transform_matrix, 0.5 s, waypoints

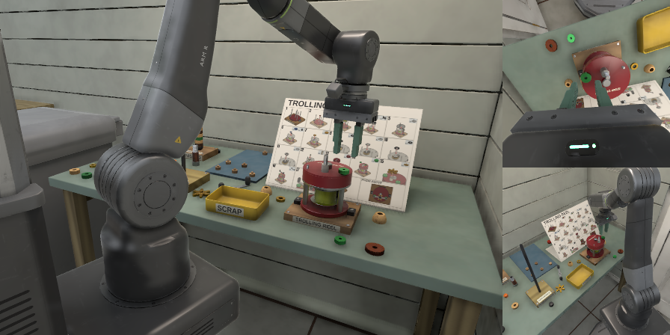R 520 -127 193, 0 0 -100, -11 99 0, 33. Base. Camera -208 -483 417, 70 63 -33, 67 -74 2
matrix: -0.993 -0.114 0.000 0.520 -0.114 0.993 0.000 -0.127 -0.001 0.000 -1.000 0.193; gripper: 0.033
base: 0.000 0.000 0.000

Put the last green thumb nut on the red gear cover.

matrix: -0.554 -0.832 0.000 0.493 -0.832 0.554 0.001 -0.144 0.000 0.001 -1.000 0.186
